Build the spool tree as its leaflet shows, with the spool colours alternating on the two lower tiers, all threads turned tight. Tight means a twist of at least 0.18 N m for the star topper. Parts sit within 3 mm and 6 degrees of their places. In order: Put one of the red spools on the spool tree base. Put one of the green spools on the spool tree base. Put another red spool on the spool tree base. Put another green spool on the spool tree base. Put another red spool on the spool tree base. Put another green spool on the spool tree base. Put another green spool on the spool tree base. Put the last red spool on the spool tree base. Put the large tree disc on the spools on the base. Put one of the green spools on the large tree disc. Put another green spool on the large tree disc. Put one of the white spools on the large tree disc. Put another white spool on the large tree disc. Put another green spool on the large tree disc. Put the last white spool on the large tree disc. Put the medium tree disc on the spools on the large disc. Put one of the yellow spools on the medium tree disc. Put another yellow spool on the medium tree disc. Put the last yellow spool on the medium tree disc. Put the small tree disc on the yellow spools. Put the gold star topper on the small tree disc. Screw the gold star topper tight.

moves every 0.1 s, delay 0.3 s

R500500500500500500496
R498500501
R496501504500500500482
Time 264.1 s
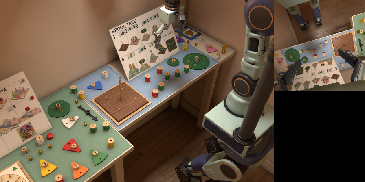C544 R538701541499600501424500435138e605615486

R490512509
R483528515500500500469
R477543519
R475552520500500500465
R476556521500501500500
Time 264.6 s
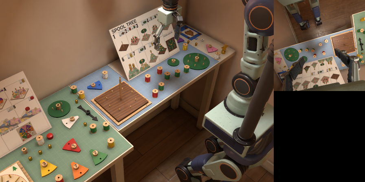C544 R535705544499600501424500435117e603615489

R476557521500501500468
R476558520
R477558519501500501476
R481551516
R487540512
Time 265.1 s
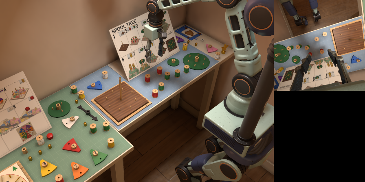C544 R522734555501600499424500436065e586624507

R492526507
R497514502
R499506500
R500502500
hold
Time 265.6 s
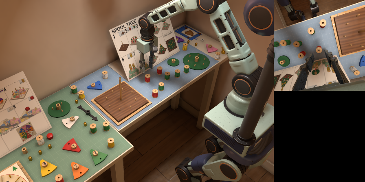C544 R514756562501600500424500436046e573637519

hold
R502507499
R503515498
R504523497
R503525497
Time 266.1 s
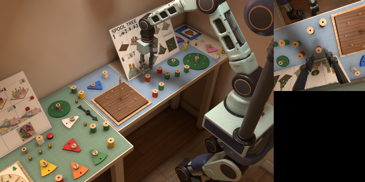C544 R514757562500600500424500436046e573637519

R502521498
R500513500
R500506500
R500502500
hold
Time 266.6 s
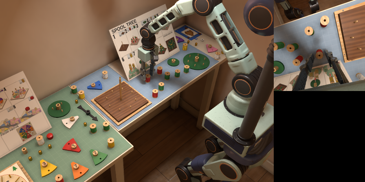C544 R516768560500600500423500436046e570641522

hold
R499500500500500500478
hold
hold
R500498500
R500492500
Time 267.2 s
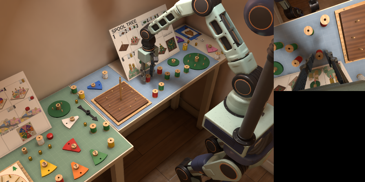C544 R515769560500600500423500436043e569641522

R499485499
R492478495500500500493
R484474489
R471474480500500499504
R461476473499499500500
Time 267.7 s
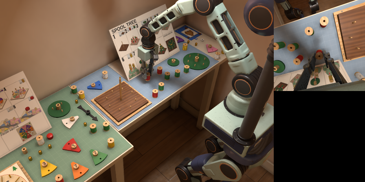C544 R515765560500600500423500436029e571640521

R455479469500498500500
R453481467500498500500
R453484467500498500500
R453486467500498500500
R453487467500498501500
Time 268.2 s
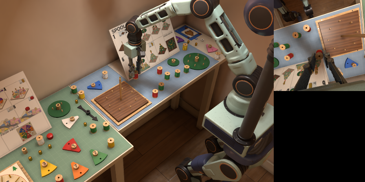C544 R496751547500600500425500434029e566638514

R453489467500498501500
R456493470500498501500
R461498474
R474504482
R487507491
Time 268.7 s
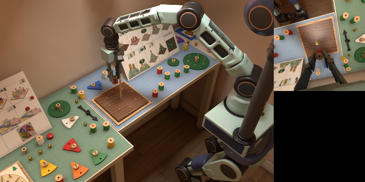C544 R471744528501600500427500432029e552647506

R495506497
R498504500
R500503500
hold
R500501500
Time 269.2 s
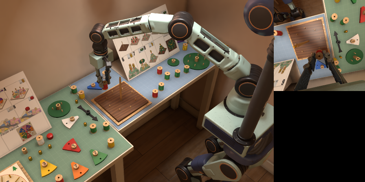C544 R461746521500600500427500431029e544656502

hold
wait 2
R502507499
R503515498
R503524498
R502529498
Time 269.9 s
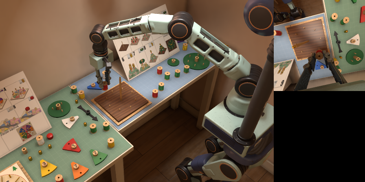C544 R461747521500600500428500431029e544656502

R501526498500499500500
R501519499
R500513500500500500500
R500511500
R500509500
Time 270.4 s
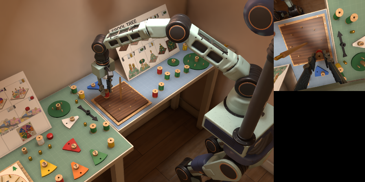C544 R462760520500600500428500431029e542659503

R500507499
hold
hold
R500501500500500500517
hold
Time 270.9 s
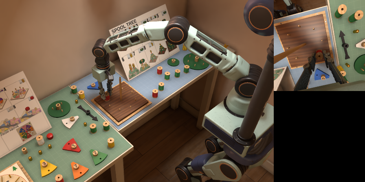C544 R462765520500600500428500431029e541661503

R500501500
R500499500
R500492500
R500484499
R500477492500499500500
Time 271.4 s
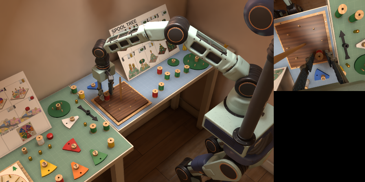C544 R462765520500600500428500431046e541661503

R501475482500497500500
R502478466500494500500
R503484453500491499500e506484483
R503491445500489499500
R502496444500488500500
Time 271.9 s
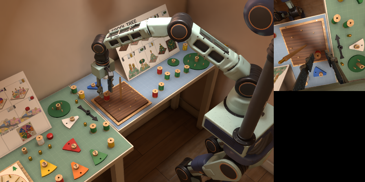C544 R462755515500600500430500428046e543656501

R502500444500488500500
R503504447500490500500
R503510460500494499500
R501512475499497500500
R500510489499499500500
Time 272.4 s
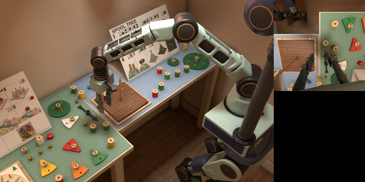C544 R464752485500600500447500415046e545649489

R501506496
R500503499
R500502500
hold
hold
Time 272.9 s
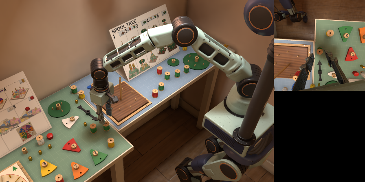C544 R465756475500600500450500413046e544650484

hold
R499507500
R499515500
R500522500
R501525500
R500520500
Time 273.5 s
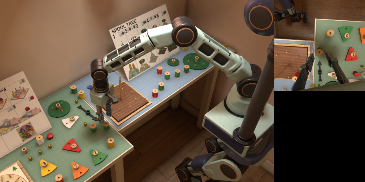C544 R464758475500600500450500413046e543651484

R500513500
R500506500
hold
hold
R500500500500499500478
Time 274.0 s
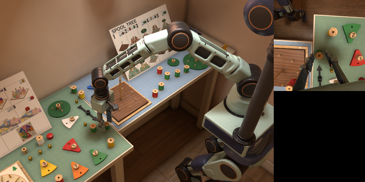C544 R464768475501600500450500413046e540655484

hold
hold
R500498500
R500491500
R500482502
R500472512500501501493
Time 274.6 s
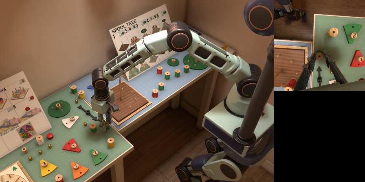C544 R464769475500600500451500413029e540656484

R501465524500502500504
R503464538500503500500
R502466548500504500500
R503472551500504499500
R502479548500503499500
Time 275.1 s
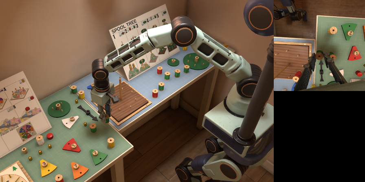C544 R465757480500600500450500414029e544650487

R502491535500502500500
R501500520
R500505509
R500505503
R500503500
